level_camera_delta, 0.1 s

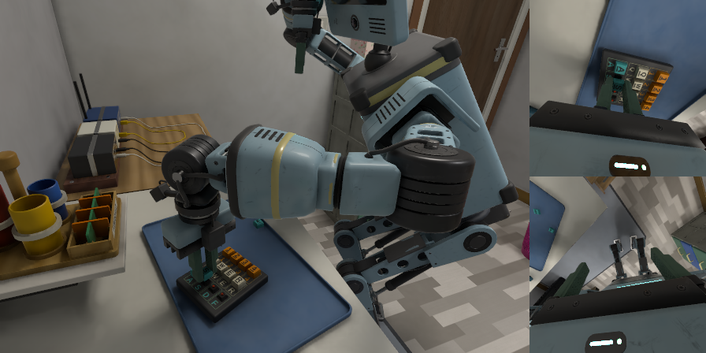R 99 142 891, 0 100 0, 14 0 99, 110. L -96 414 408, 1 100 -1, 70 0 72, 18. Base. Camera 467, 1 48 88, 100 -2 0

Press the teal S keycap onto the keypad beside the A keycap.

R500500500 L500501501500500500491 B500500500
